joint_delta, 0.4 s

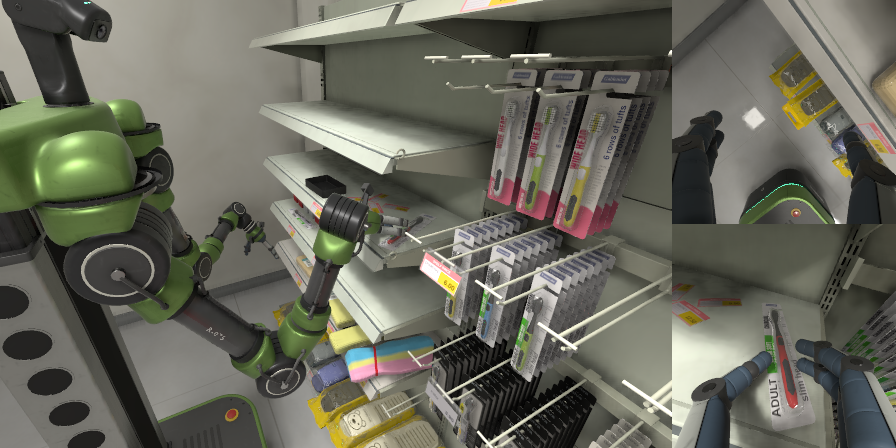R joints 3 25 135 49 -106 76, 613 -145 1053, 91 13 -40, 25 -93 27, 26, tips 0 -22 146, 12 21 147, -12 21 147. L joints 55 10 93 42 -95 83, 422 572 634, 16 17 -97, 72 -70 0, 126, tips 0 75 145, 12 -74 147, -12 -74 147. Torso joints 436. Camera 180 -714 1418, 39 80 -45, 90 -44 -1

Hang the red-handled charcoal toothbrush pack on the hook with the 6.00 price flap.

R489553364517549423501t500500500i500500500m500500500 L500500501500500500500
